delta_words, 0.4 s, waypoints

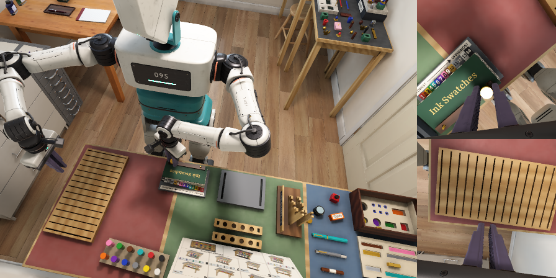R -510 876 397, 0 100 0, -21 0 -98, 10. L -100 949 471, 0 100 0, -73 0 68, 24. Base. Camera 1032, 5 85 53, 100 -5 0

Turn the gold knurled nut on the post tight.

R right 0 L right 1 up 1 tipnear 1 cw 51 close 24 B500500500
